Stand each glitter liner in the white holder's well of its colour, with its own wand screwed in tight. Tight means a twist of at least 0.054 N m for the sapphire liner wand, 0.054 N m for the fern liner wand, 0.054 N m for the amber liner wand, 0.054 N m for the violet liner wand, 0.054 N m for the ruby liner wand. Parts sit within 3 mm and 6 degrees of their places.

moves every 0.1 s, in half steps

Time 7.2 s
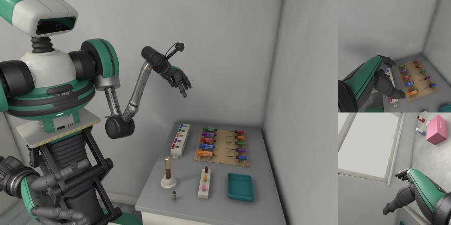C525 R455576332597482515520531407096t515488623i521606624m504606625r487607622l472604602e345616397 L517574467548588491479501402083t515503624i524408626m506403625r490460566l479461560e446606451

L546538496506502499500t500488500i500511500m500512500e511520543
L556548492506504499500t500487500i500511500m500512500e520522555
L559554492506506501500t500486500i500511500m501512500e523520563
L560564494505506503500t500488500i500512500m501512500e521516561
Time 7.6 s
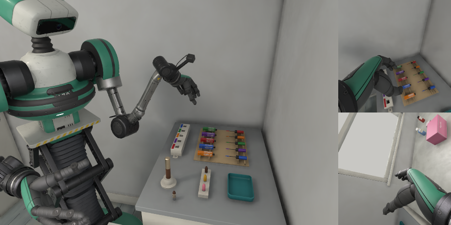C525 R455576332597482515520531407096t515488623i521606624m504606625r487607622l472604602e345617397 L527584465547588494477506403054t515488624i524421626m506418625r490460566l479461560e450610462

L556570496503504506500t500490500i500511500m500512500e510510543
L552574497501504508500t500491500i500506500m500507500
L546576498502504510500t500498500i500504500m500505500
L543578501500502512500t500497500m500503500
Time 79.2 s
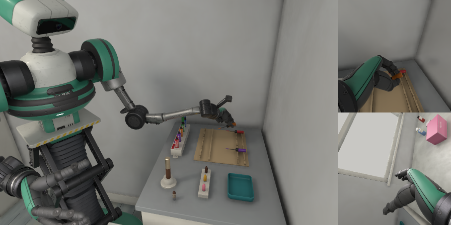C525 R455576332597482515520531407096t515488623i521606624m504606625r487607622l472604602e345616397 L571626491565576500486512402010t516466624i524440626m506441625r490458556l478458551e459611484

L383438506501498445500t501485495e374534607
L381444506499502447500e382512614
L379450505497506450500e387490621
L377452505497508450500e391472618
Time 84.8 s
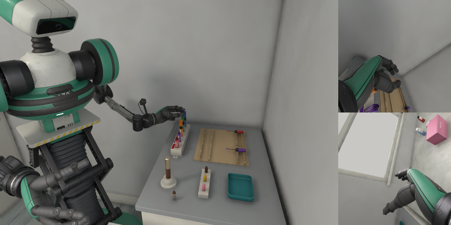C525 R455576332597482515520531407096t515488623i521606624m504606625r487607622l472604602e345616397 L514610492599508486486502401023t515472624i524434625m507434625r490459561l478460555e406598532

L597480453508492559500l501501504e596580422
L614498446508496557500e630578406
L620512445506498556500r500500502e645558402
L622526444505500552500l500500501e648534403
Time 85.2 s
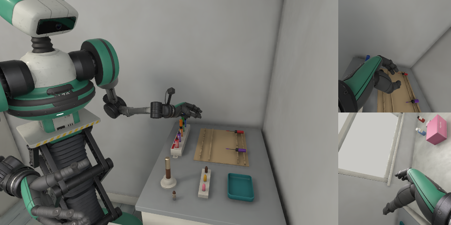C525 R455576332597482515519531407096t515488623i521606624m504606625r487607622l472604602e345616397 L535610482588546491489502401026t515473624i524433625m507433625r490461564l479461559e430612514

L621532447505502550500r500499501e642510406
L619540449507504550500r500499501e624496393
L615544452506506548500e604484376
L609554451506508548500e593470372
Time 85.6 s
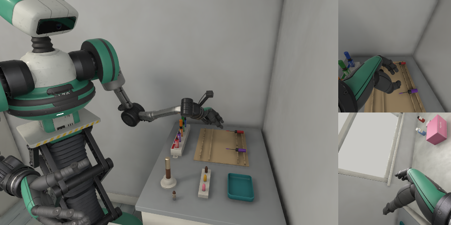C525 R455576332597482514519531407096t515488623i521606624m504606625r487607622l472604602e345616397 L559620472567574492487501401026t515474624i524433625m507433625r490460566l478461560e455613492

L602558454506510548500e592452385
L585558461508510545500
L568554470508510543500e582434435
L548548482508508535500e564438448
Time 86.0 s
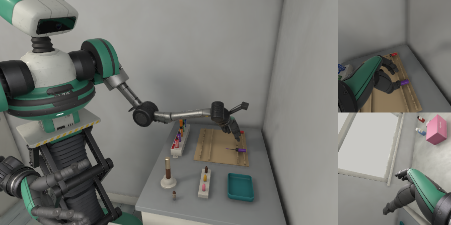C525 R455576332597482515519531407096t515488623i521606624m504606625r487607622l472604602e345616397 L576632464540592493481501402026t515474624i524433625m507433625r490460566l478461560e473601473

L530540487507508529500e548446463
L515532493505506519500e533460480
L508526499504504513500
L502516502
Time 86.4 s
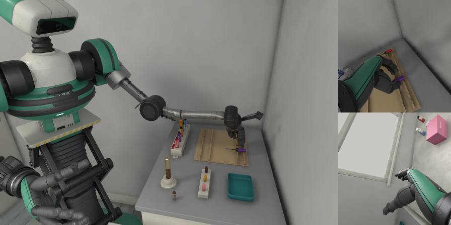C525 R455576332597482515520531407096t515488623i521606624m504606625r487607622l472604602e345616397 L580639462524597495476501403026t515474624i524433625m507433625r490460566l478461560e481592468

L500508502
hold
hold
hold
L500510500
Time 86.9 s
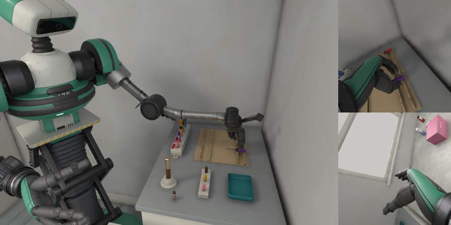C525 R455576332597482515520531407096t515488623i521606624m504606625r487607622l472604602e345616397 L580640462523597495476501403026t515474624i524433625m507433625r490460566l478461560e482592468

L500522500
L500528500
L498526500t500498500i500503500m500503500
L500520500t500496500i500505500m500505500
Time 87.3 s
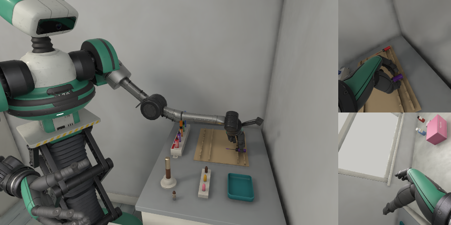C525 R455576332597482515520531407096t515488623i521606624m504606625r487607622l472604602e345616397 L580645462523597495476501403025t515473624i524433626m507433625r490460566l478461560e482591467

L498514500i500505500m500505500
L500506500t500497501i500506500m500505500
Lt500497501i500506500m500505500
Lt500496500i500501500m500505500
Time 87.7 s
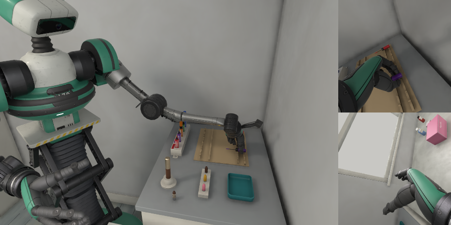C525 R455576332597482515520531407096t515488623i521606624m504606625r487607622l472604602e345616397 L580647462523597495476501403015t515469625i524439626m507439626r490460566l478461560e482591467

Lt500494500m500506500
L500496498t500496499i499504499m500502499
L500488498t500490497i499509498m499504497r500500498l501500498
L500476500t501484494i498512496m499507495r500500497
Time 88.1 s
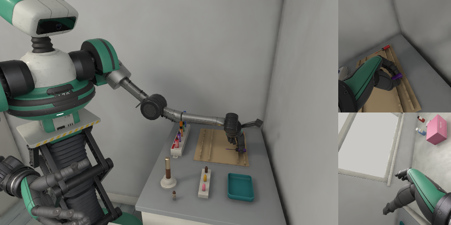C525 R455576332597482515520531407096t515488623i521606624m504606625r487607622l472604602e345616397 L580646462523597495476501403012t515468625i524441626m507441626r490460566l479461560e482591467

L500468502t501487496i499507498m499506497l501500497
L500476502r500500497l501500497
L500490500r500500497
Ll501500498
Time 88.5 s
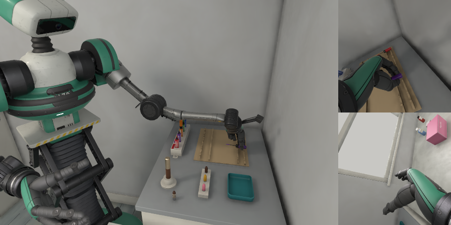C525 R455576332597482515520531407096t515488623i521606624m504606625r487607622l472604602e345616397 L580642462523597495476501403011t515467625i524442626m506442625r490460562l479461556e481592467

Lr500500497l500500498
hold
L498494500497498496500t502487496r500499497l500500498
L494488503496496487500
